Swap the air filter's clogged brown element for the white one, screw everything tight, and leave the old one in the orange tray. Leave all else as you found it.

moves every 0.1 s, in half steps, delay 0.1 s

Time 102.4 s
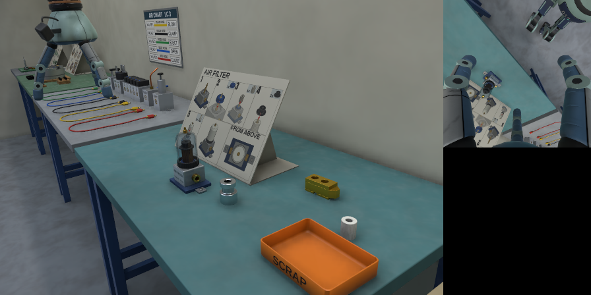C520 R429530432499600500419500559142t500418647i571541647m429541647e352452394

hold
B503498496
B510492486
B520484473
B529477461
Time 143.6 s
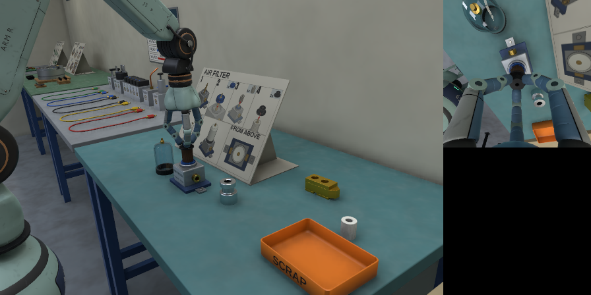C520 R474576474499600500598501482020t500483645i515509645m483508644e427463422

R502498499500392500500
R502500499500394500500
R502500499500394500500
R503498501499394498500
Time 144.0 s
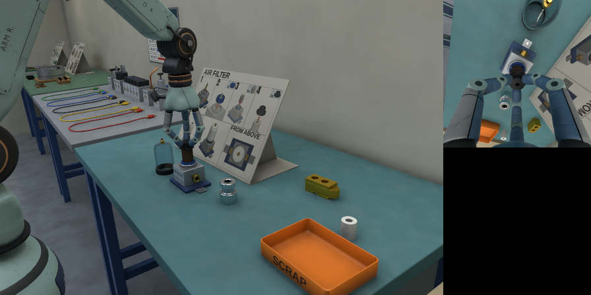C520 R474576474499600500580501560020t500483645i516509645m484509644e427463421

R501498502499394498500
R501500502502394499500
R501500502500394500500
R501498502500392500500
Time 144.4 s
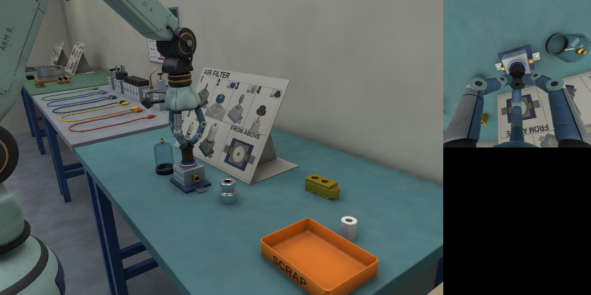C520 R474576474499600500512500599020t500482645i516509645m484509645e427463421

R501500502500392500500
R501500502500394500500
R501498502500394500500i486489492
R501500502502392499500
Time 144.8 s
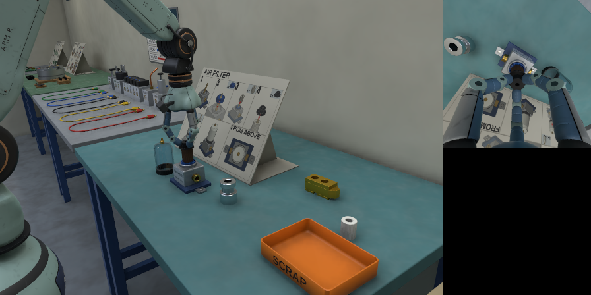C520 R474576474499600500436500577020t500483645i516509645m484509645e427463421

R500500500502392499500
R500498500500394500500
R498500501500394500500
R498500501500392500500
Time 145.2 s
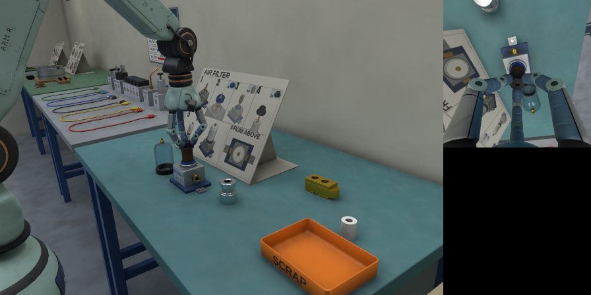C520 R475576474499600500400499506020t500483645i516509645m484509645e427463421

R500498500501402497500
R500500500502440499500
R500500500500478500500
hold
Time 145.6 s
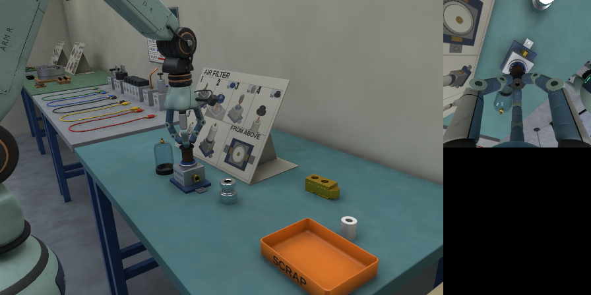C520 R474576474499600500418500443020t500483645i516508645m484509645e427463421

hold
R500500500500504500500t500507497i492495496m507496497
R500500500500508500500t500501500i499500500m501500500
R500500500500516500500t500498500i502501500m498501500
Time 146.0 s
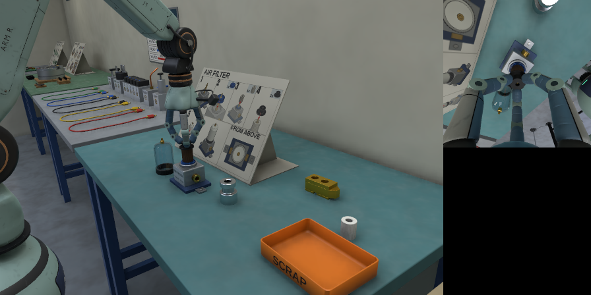C520 R474576474499600500418499442020t500482645i516509645m484509645e427463421

R500500500500530500500t500498500
R500500500500562500500
R500500500500594500500
R500500500500606500500
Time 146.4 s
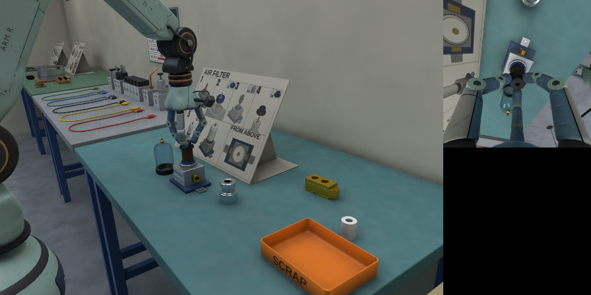C520 R474576474499600500406499467025t500480646i519509645m482510645e427463421

R500500500500608500500m501500500
R500500500500606500500m501499500
R498500501501608502500
R498500501501608502500
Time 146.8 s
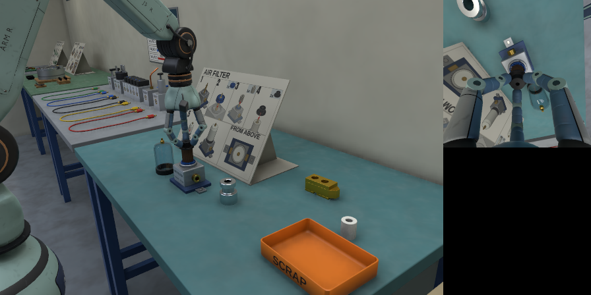C520 R475576474500600500411500546025t500480646i519510645m482510645e427463421

R500500500500608500500
R500500500498608501500
R500500500501608502500t500501499
R500500500500606500500
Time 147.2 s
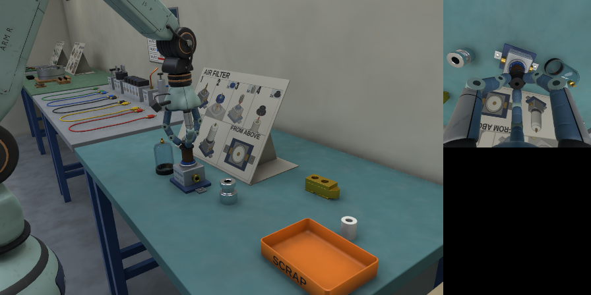C520 R474576474500600500474500596025t500479646i519510645m482510645e427463421

R500500500500608500500
R500500500500608500500
R500500500501608502500
R500500500501608502500
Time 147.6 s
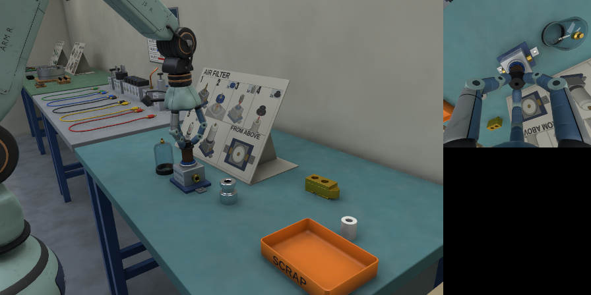C520 R474576474500600500552500585025t500480645i519510645m482510645e427463421

R500500500500610500500
R500500500500608500500
R500500500500606500500
R500500500500608500500
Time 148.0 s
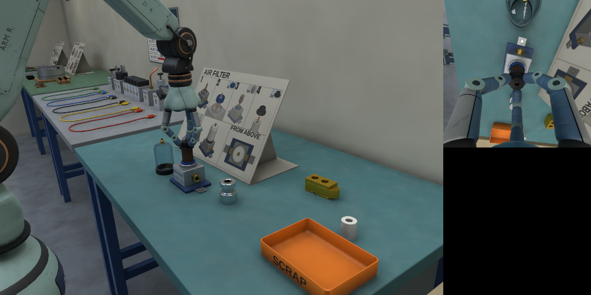C520 R474576474499600500598501519025t500480645i519510645m482510645e427463421

R500500500500608500500t500501500
R500500500500608500500
R500500500500606500500
R500500500501608502500
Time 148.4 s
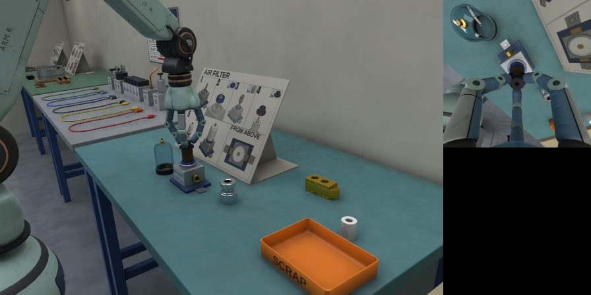C520 R474576474500600500581500441025t500480645i519510645m482510645e427463421

R500500500501608502500
R500500500500610500500
R500500500500600500500
R500500500500562500500
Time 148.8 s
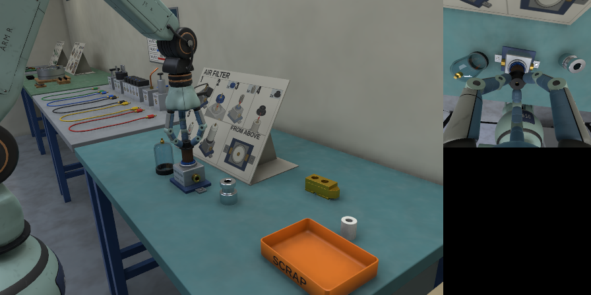C520 R474576474499600500511500401025t500480645i519510645m482510645e427463421

hold
hold
hold
R500500500500498500500t500498501i498500501m501500501
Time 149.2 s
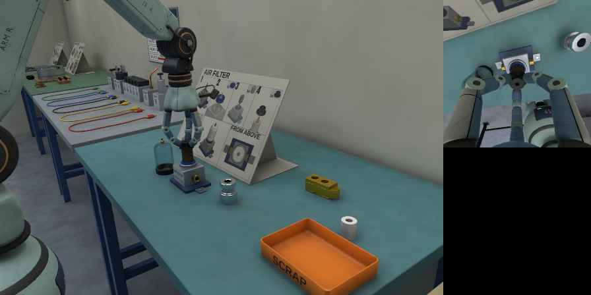C520 R474576474499600500484500401025t500480645i519510645m482510645e427463421

R500500500500494500500
R500500500500484500500t500498501m502500501
R500500500500468500500i496498501m503499501
R500500500500436500500i501501500m501500500
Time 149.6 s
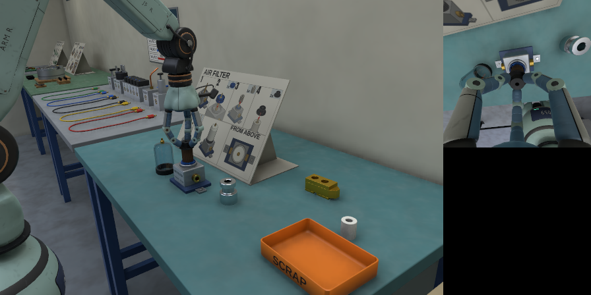C520 R474576474499600500493500400025t500478646i517510646m483510646e427463421

R500500500500408500500t500505498i494496497m506497497
R501500502500396500500t500511495i487492492m513493492
R501500502500394500500t500515493i481488489m518490489
R501498502500390500500
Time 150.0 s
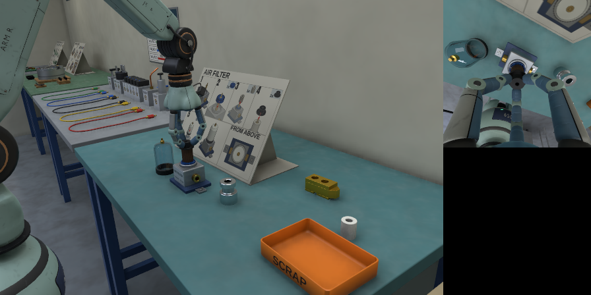C520 R474576474499600500558500419021t500481645i515510646m484508646e427463421

R500498500502392499500t500511495
R500498500502392499500i484488490m518493490
R500498500500392500500
R500498500500392500500
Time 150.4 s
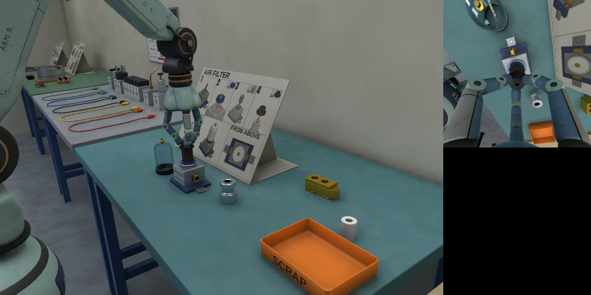C520 R474576474499600500599501488020t500482645i515510646m484507645e427463421

R500498500500392500500
R500498500500392500500
R500498500500392500500m519494491
R500498500502392499500
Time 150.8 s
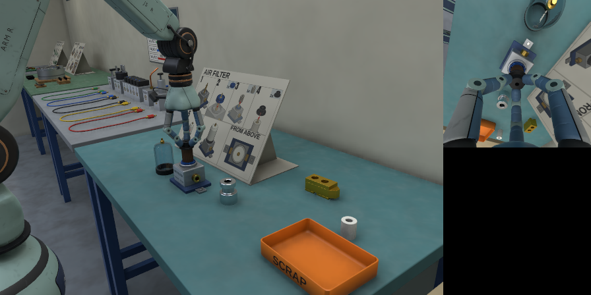C520 R474576474499600500576501565020t500482645i515510646m484507645e427463421

R498498501502392499500
R498498501499392498500
R500498500499392498500
R500498500500392500500
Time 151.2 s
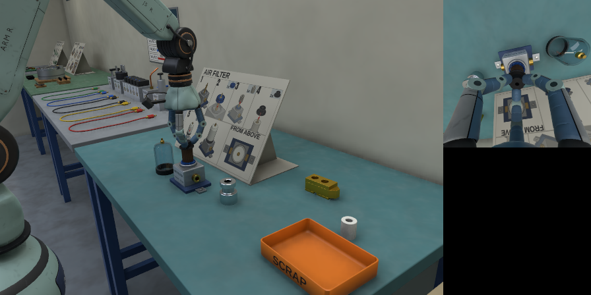C520 R474576474500600500504500600020t500482645i515510646m484508645e427463421

R500498500500392500500
R500498500500392500500
R500498500500392500500m519495490
R500498500500392500500
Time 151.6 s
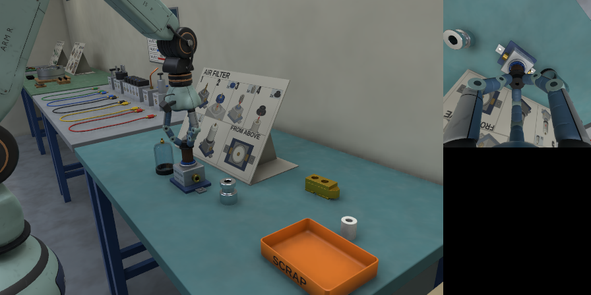C520 R474576474499600500429499571020t500482645i515510646m485508645e427463421

R499498498500392500500
R499498498502392499500
R500498500501392497500
R500498500499392498500
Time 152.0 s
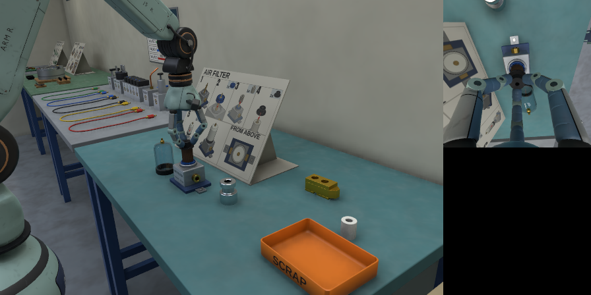C520 R474576474499600500400499507020t500482645i516510646m485508645e427463421

R500498500500398500500
R502498499500438500500
R502498499500480500500
hold
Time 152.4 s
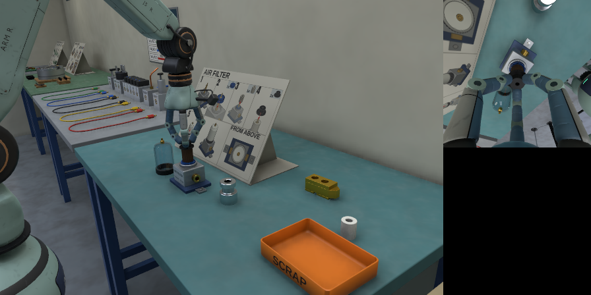C520 R474576474499600500419499442020t500482645i516510646m485509645e427463421

hold
R500498500500504500500t500508497i487491493m514495493
R500498500500508500500t500503499i495497498m505498498
R502500499500516500500t500499500i501501500m499500500
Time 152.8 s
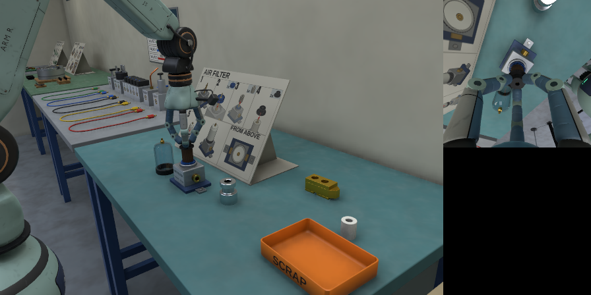C520 R474576474499600500418499443020t500482645i516510646m485509645e427463421

R502500499500530500500t500497500i502502500m497502500
R499500498500562500500t500496500i503502500m497502500
R500500500500592500500
R500500500500606500500t500499500
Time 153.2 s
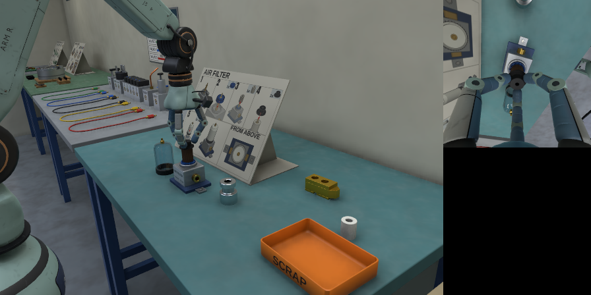C520 R474576474499600500403499476027t500478645i519511646m482511646e427463421

R500500500500608500500t500499500i502501500m498501500
R500500500500606500500t500498501i502501500m497501500
R500500500500608500500
R500500500500608500500t500498501m498501501
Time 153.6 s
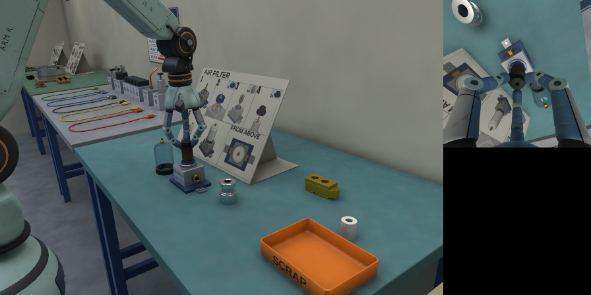C520 R474576474500600500416500554031t500476646i521512646m480512646e427462421

R500500500501608502500i501500500
R500500500501606502500
R500500500498608501500t500499500
R500500500498608501500
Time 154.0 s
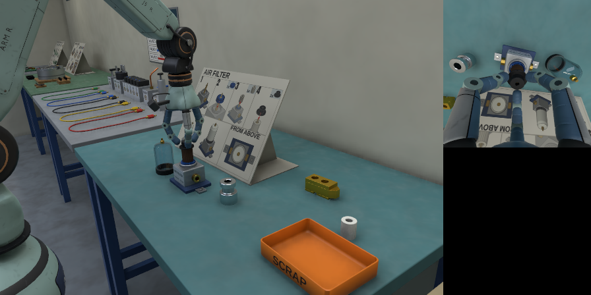C520 R474576474500600500483500599034t500475646i522513646m478513647e427462421

R500500500500608500500
R500500500500608500500
R500500500501608502500
R500500500501606502500
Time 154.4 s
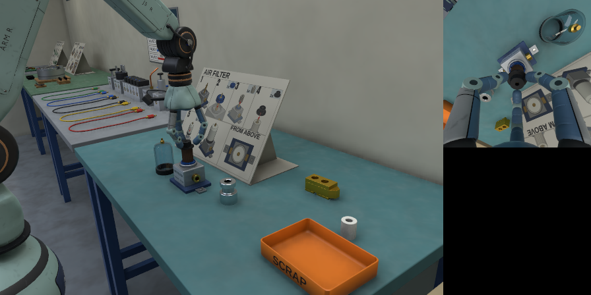C520 R474576474500600499553501585035t500474646i522513646m478513647e427463421

R500500500500608500500
R500500500500608500500
R500500500500608500500
R500500500500608500500
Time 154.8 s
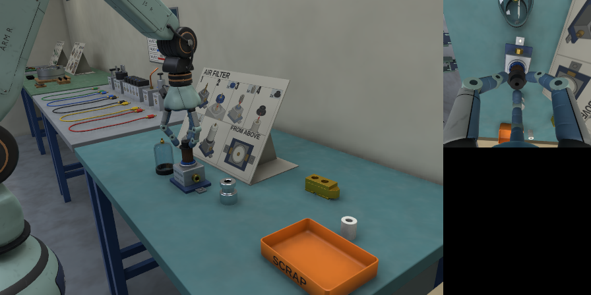C520 R474576474499600500600501509035t500474646i522513646m478513647e427463421

R500500500500608500500
R500500500500608500500
R500500500500608500500
R500500500500608500500
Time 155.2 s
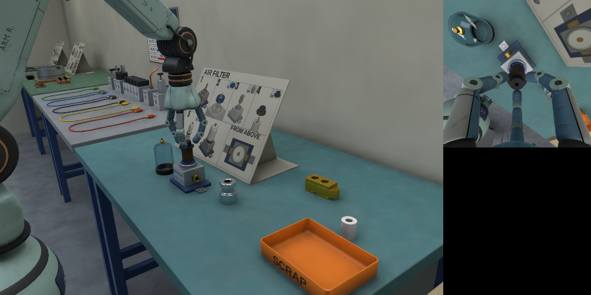C520 R474576474499600500574501433035t500474646i522513646m478513647e427463421

R500500500500606500500
R500500500500608500500
R500500500500600500500
R500500500500562500500
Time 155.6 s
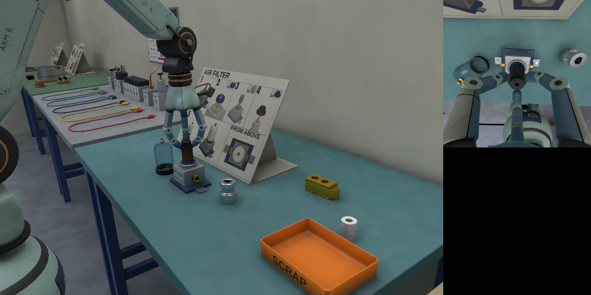C520 R474576474500600500502500400035t500474646i522513646m478513647e427463421

R500500500500522500500
hold
hold
R500500500500496500500t500505500i496498500m505497500
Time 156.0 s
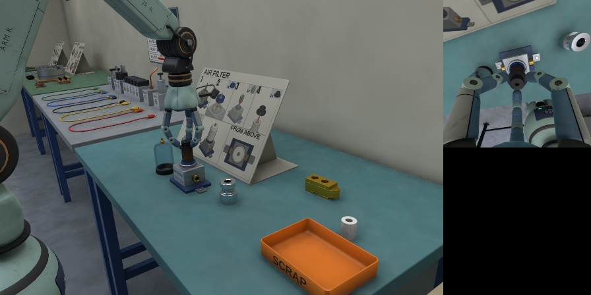C520 R474576474500600500483500401035t500474646i522513646m478513647e427462421

R500500500500492500500
R500500500500484500500i496498500m505497500
R500500500500468500500t500505500i496497500m505497500
R500500500500438500500t500505500i496497500m501499499
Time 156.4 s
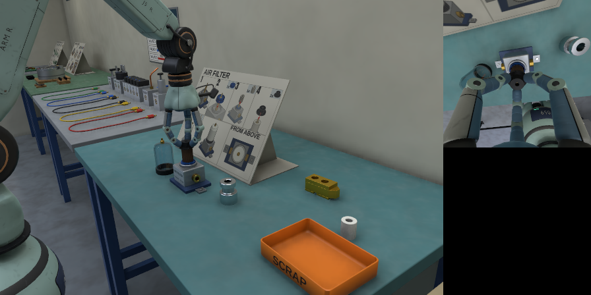C520 R474576474500600500493500400025t500479646i518511647m482510647e427462421

R500500500500408500500i496497500m501500499
R500500500500394500500t500502499i496498498m507497497
R499500498500392500500t500508496i490494494m514493494
R500500500500392500500t500514492i483490489m521489489
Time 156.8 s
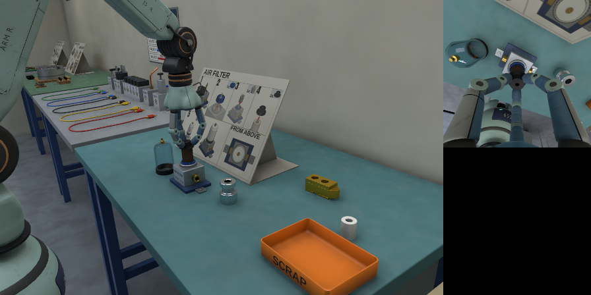C520 R474576474499600500559500419022t500481647i516510647m483509647e427463421

R500500500500392500500t500515492i482488489m521490489
R500498500500392500500
R500498500502392499500
R500498500502392499500
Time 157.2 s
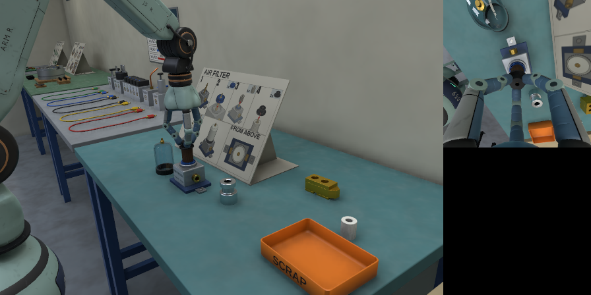C520 R474576474499600500599501488020t500482646i515510646m484508646e427463421

R500498500500392500500
R501498502500392500500
R501498502500392500500
R500498500500392500500
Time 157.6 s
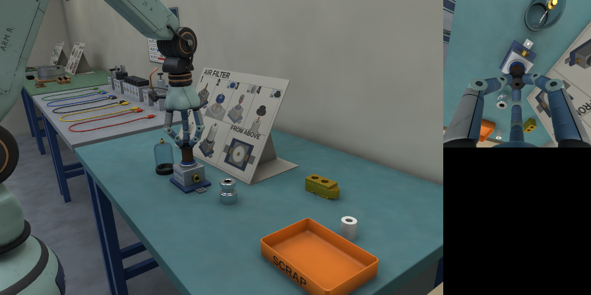C520 R474576474499600500576501565020t500482646i516509646m484508646e427463421

R500498500500392500500
R500498500500390500500
R498498501502392499500
R498498501502394499500
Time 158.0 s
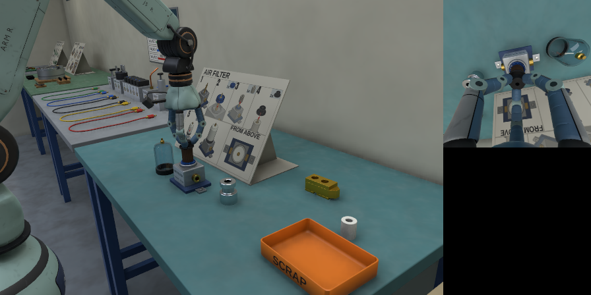C520 R474576474499600500503500600020t500482646i516509646m484508646e427463421

R500498500499394498500
R500498500499392498500
R500498500500390500500
R500498500500392500500m520492490
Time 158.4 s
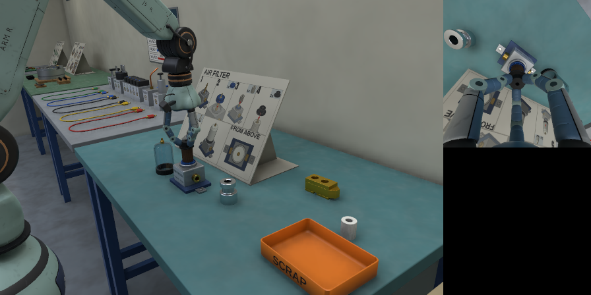C520 R474576474500600500429500571020t500482646i516509646m484508646e427462421

R500498500500392500500
R500498500500392500500
R500498500499390498500
R499498498499392498500
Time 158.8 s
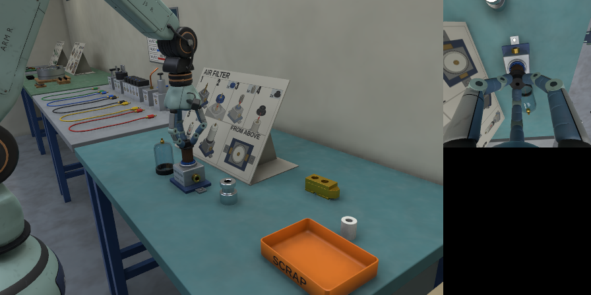C520 R474576474499600500400499495020t500482646i516509646m484508647e427463421

R499498498500400500500
R500498500500438500500
R500498500500480500500
Rt500511495i485489491m517493492
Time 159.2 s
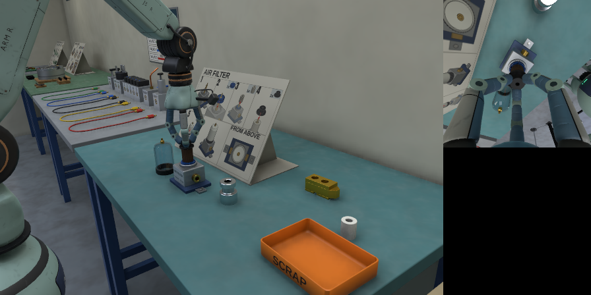C520 R474576474499600500419499441020t500482646i516509646m484508647e427463421

Rt500509496i488491493m514495494
Rm514495493
hold
hold
hold
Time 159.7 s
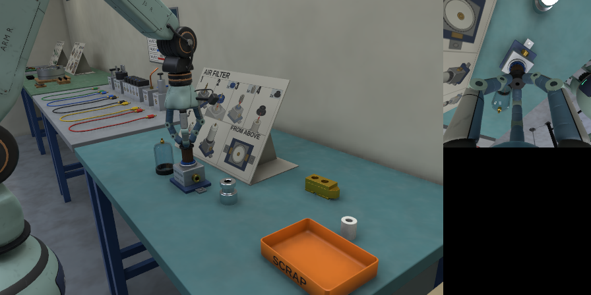C520 R474576474499600500419499441020t500482646i516509646m485509647e427463421

hold
R502498499500502500500t500505498i493495497m507497497
R502498499500506500500t500501500i499500500m501500500
R500498500500516500500t500498500i502501500m498501500
R499498498500530500500t500496500i504502500m497502500
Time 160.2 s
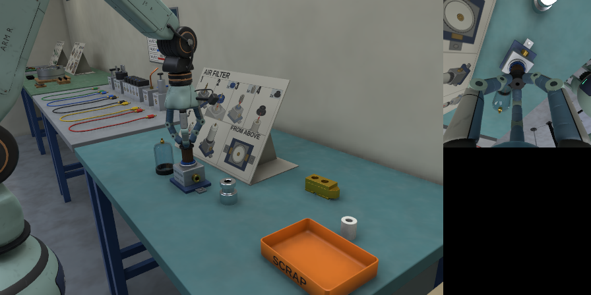C520 R474576474499600500418499443021t500482646i517509647m484509647e427463421

R499500498500562500500t500494499i505503499m494503499
R500500500500592500500t500494500i503502500
R500500500500604500500t500497500m497502500
R500500500500608500500
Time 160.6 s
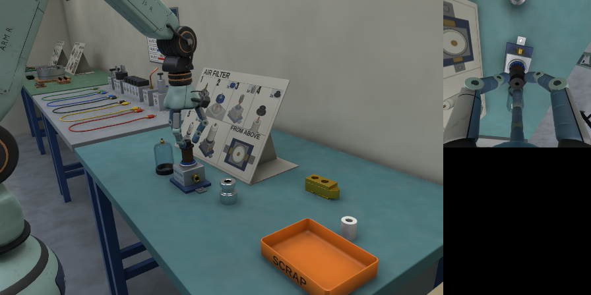C520 R474575474499600500401499485032t500476646i521512646m479512646e427462421

R500500500500608500500
R500500500500608500500
R500500500500610500500
R500500500501608502500
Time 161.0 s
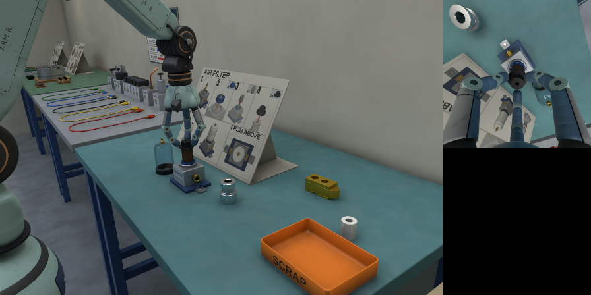C520 R474575474500600500422500562034t500475646i522512647m478513647e426462421

R500500500501606502500
R500500500498608501500
R500500500498608501500
R500500500500608500500
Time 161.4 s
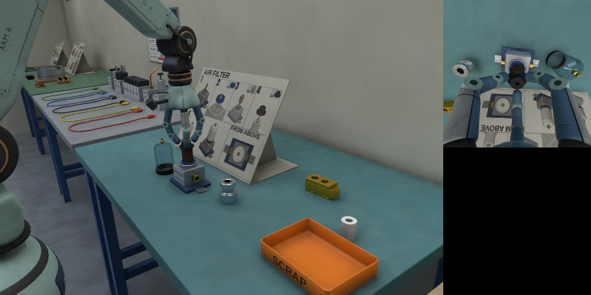C520 R474575474500600500493500600034t500475646i522512647m478513647e426462421

R500500500500608500500
R500500500500608500500
R500500500500608500500
R500500500501606502500
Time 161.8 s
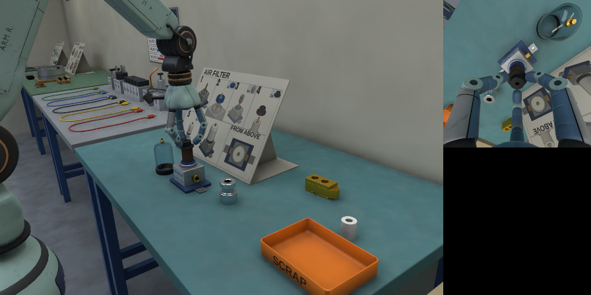C520 R474575474500600499569501573034t500475646i522512647m478513647e426462421

R500500500502608499500
R500500500500608500500
R500500500500606500500
R500500500500608500500
